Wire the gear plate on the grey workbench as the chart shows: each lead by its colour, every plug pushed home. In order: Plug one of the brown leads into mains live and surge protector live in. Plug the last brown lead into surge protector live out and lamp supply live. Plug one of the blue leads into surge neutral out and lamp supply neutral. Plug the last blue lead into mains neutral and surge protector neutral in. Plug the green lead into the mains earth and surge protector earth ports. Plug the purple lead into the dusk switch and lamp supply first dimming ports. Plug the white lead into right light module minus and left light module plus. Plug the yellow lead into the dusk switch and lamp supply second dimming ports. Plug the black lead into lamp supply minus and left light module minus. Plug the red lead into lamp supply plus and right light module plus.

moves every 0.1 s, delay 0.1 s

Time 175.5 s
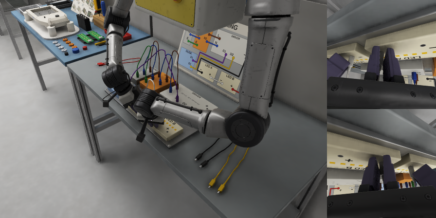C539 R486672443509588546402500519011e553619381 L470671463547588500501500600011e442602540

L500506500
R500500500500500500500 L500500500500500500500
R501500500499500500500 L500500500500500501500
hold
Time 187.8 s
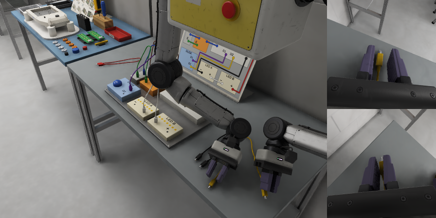C539 R573670364473564428406467506011e621604334 L535675379448545427419500558026e497621455

L499505499
hold
hold
L500500500500500500474
hold
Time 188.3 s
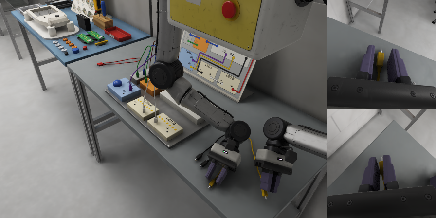C539 R573670364473564428406467506011e621604334 L535677379448545427419500558026e498621455

hold
hold
hold
hold
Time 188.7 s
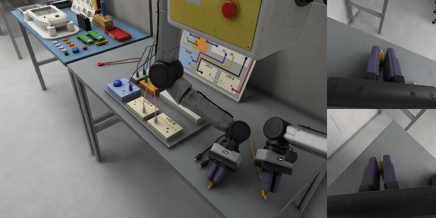C539 R573670364473564428406467506011e621604334 L535677379448545427419500558011e498621455

hold
hold
R499498497503500499500 L500495500
R497495495507501497500 L500489500501501499500
R494490491512502495500 L499484498505504496500
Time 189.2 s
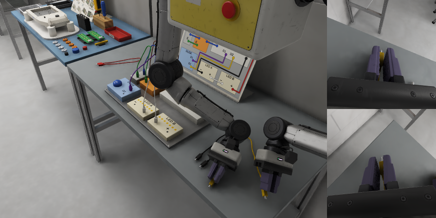C539 R573669364474567430405468505011e622604333 L535676379448546428419500558011e498621455

R491487487516502493500 L498482498509507493500
R489485483519503492500 L498483497512510489500
R488483483522504491500 L496485497515513486500
R487483485523504491500 L495486497516514484500e509501501
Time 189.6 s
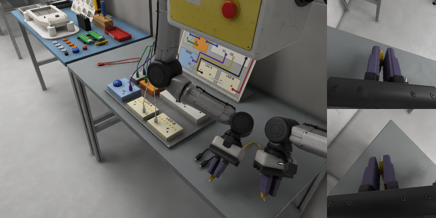C539 R568663358480585451402478502011e623595321 L534668378448563443427501568011e497621456

R485484486522505491500 L493487499516514483500
R482487491522505492500 L489488505515514482500
R478489495523505492500 L484488509513515482500
R474492500523506492500 L479489514512515481500
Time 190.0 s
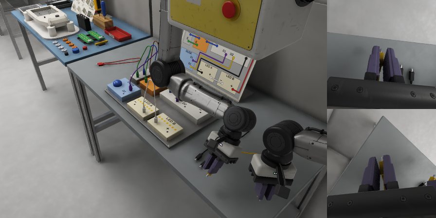C539 R561657353489598484401490503011e621583308 L530663379459586471443500582011e499622456

R472494503523506493500 L477490518511514480500
R469495506523506493500 L475491521510514479500
R469496508523507493500e473503493 L473492523509514479500e492499524
R468497510521506494500 L471492524508514479500e493498526
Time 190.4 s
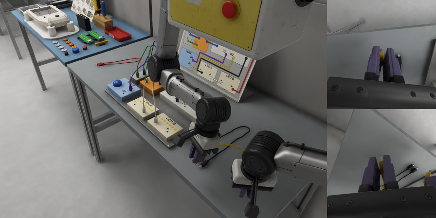C539 R549654354500598519401498511011e611579300 L519658387484598493463501593011e495622464

R470497512519505496500 L472493525507514478500e489497527
R473498515514504497500 L473494525506514477500e475493525
R477499517509503498500 L474494523504514477500e462488525
R482499518505501499500 L476494521503514478500e460484525
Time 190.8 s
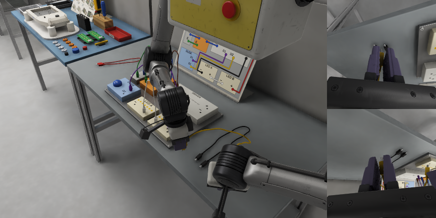C539 R536653360508590543402500519011e599583300 L507655397518598502484501599011e489620475

R487500516 L480495518502512480500e465483524
R492500511 L487497513501509485500e472485519
R495500507 L492498508500506490500e479488513
R498500503 L496499503500503495500e488494506
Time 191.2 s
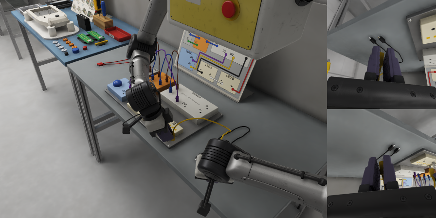C539 R530653366509589545402500519011e592587302 L499653404543590500500500600011e473613485

L499500501500501498500
hold
hold
hold
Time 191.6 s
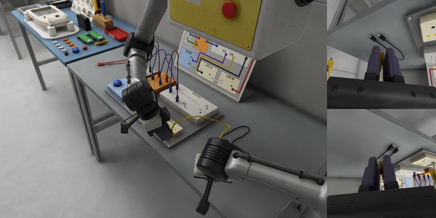C539 R530653366509589545402500519011e591588302 L499653405546589499502500600011e470611487

hold
hold
hold
B500501500
B500508500
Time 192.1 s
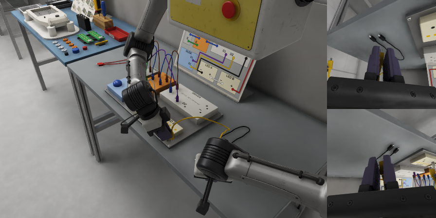C539 R530653366509589545402500519011e591588302 L499653405546589499502500600011e470611487

B500521500
B500536500
B500548500
B500554501
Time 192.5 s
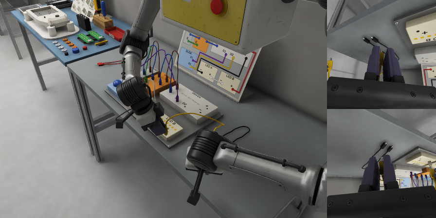C539 R523653375509589545402500519011e586588309 L492653413546589499502500600011e465611493

B500554501
B500549500
B500539500
B500525500
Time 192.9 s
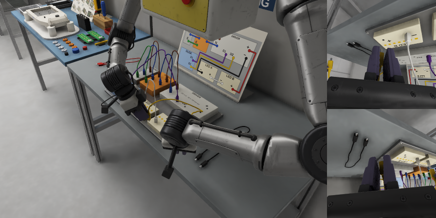C539 R508653393509589545402500519011e571588327 L477653432546589499502500600011e450611512

B500510500
hold
hold
hold
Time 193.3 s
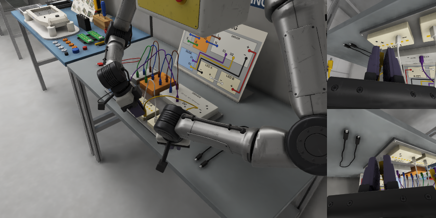C539 R506653396509589545402500519011e567588332 L475653435546589499502500600011e446611517

hold
hold
hold
R501495505 L497494503500498500500e489494501
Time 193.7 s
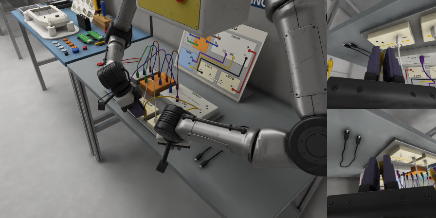C539 R506653396509589545402500519011e567588332 L475653435546589499502500600011e446611516

R503488511500499500500 L493487507500495500500e478488502
R504479520500498500500 L486478513500491500500e474484505
R507474528500497500500 L482472519500487500500e468478508
R508477536500496500500 L478476527500485500500e465472512
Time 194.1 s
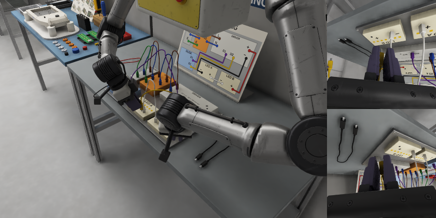C539 R507648401508589545401500517011e567588332 L471647438545589502494500600011e438607518

R509485542501496500500 L474484532501484499500
R510494546501496500500 L472492536501483499500
R511500548500496500500 L472498538500482500500
R511504549500496500500e495529533 L472503539500482500500e489476526
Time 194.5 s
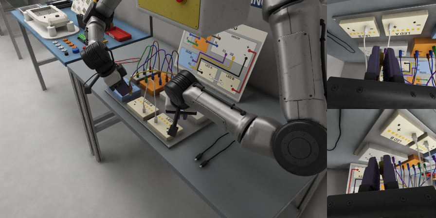C539 R511641418505589546401500511011e565595338 L460640451544589514470500595011e425595525

R511507549500496500500e498529536 L474507539500482500500e494478525
R510513547500496500500e499527537 L480516539500483500500e497481522
R507518544500495500500e501524537 L483524538500484500500e500485520
R506523542500495500500e502521537 L486529538500484500500e502489517
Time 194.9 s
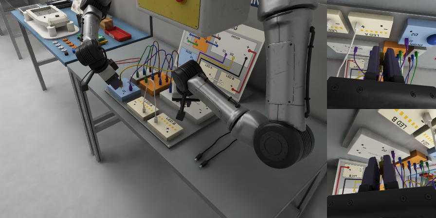C539 R516645442502589546400500504011e563607353 L448645470538589526443501582011e422585536

R506527541500496500500e503518536 L490530537500485501500e504491515
R504527538500497500500e502515534 L496529535500488501500
R503525533500498500500e501512530 L500525531500492500500
R501521524 L502521523500496500500
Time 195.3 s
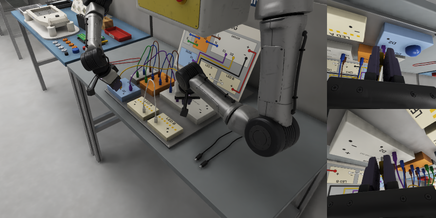C539 R518657460499589546400500498011e564616370 L445658486532589533428500569011e423581543

R500517515 L503516515
R500512507 L503511507
R500507502 L501507502
hold
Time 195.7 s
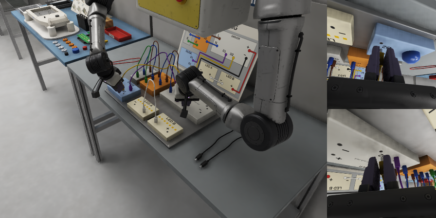C539 R518664466499589546400500498011e563618377 L446664492531589534426500567011e425580546

hold
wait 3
L501500500
L502500499
hold
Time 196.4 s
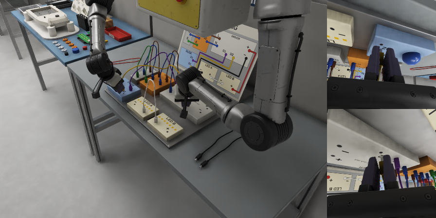C539 R517664466499589546400500498011e563618377 L446665492531589533426500567011e425580546

hold
hold
R500502500500499500500
R501503500
R501504500
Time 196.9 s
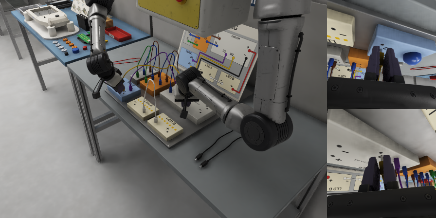C539 R517664466499589546400500497011e563618377 L446665492531589533426500567011e425581546

R500504501
R500504501
R500504500
R500504499
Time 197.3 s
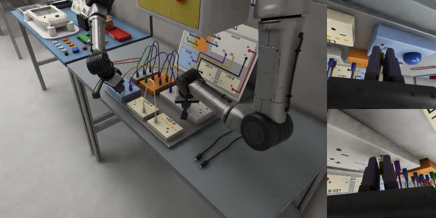C539 R518666466499589546400500497011e564618377 L446665492531589533426500567011e425581546

R500503498
R500503497
R500502495
hold
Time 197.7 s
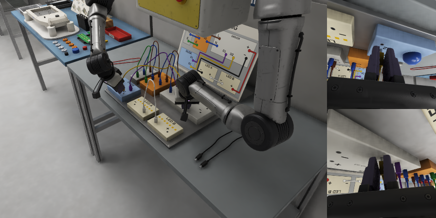C539 R518667466499588547400500497011e564618377 L446664492531589534426500567011e425581546

hold
hold
R500502498
L499501500
R500503498 L499503500
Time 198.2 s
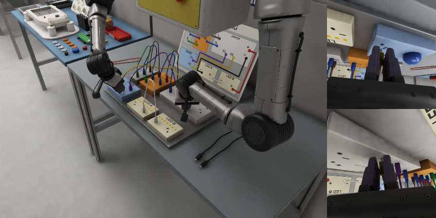C539 R518667465499588547400500497011e564618376 L446665492531589534426500567011e425581546

R500504497 L499505500
R500505497 L500505499
R500506497 L500505499500500501500
R500506497 L500505500
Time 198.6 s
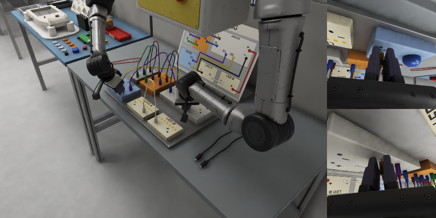C539 R518668465499588547400500497011e564618376 L446666492531589533426500567011e426581545

R500507497 L500505500
R500507497497500500500 L500506500
R500507497 L500506500
R500506497 L500507500
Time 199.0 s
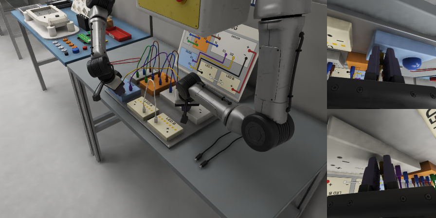C539 R518669465499588547400500497011e564618376 L446668492531589534426500568011e426582545

R500507497 L500508500
R500508497 L500507500
R500500499500500500500 L500500500500500500500
R500500499498500500500
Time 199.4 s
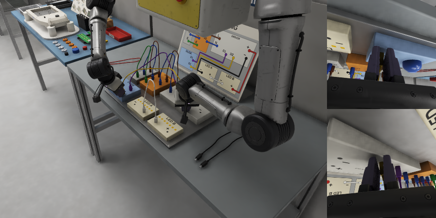C539 R518669465499588547400500497011e564618376 L446669492531589534426500568011e426583544

R500500500498500500500
hold
hold
hold
R500500499499500500514 L500500500500500501514
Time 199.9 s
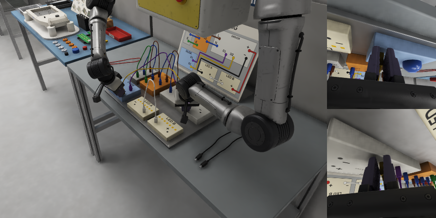C539 R518669465499589546400500497011e564618376 L446669492531589534426500568011e426583544

R501500499499500500512 L500500499499500501512
hold
hold
hold
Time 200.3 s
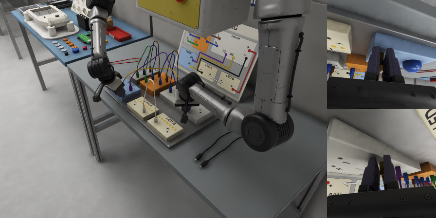C539 R518669465498589546400500497016e564618376 L446669492530589533426500568013e426583544

L500500500
R499500500
R499498497 L499499499
R500495493 L497497496
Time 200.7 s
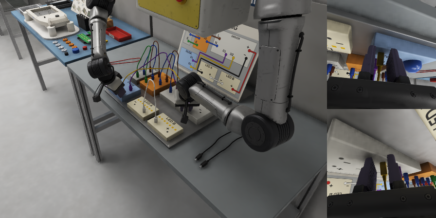C539 R518669464499589545400500497023e564618376 L446669492530589533426500568023e426583544

R501491486 L493495493
R500488480499500500506 L491492490500500500506
R496484475498502500500 L489488486
R491481471496505500500 L488485483499500501500
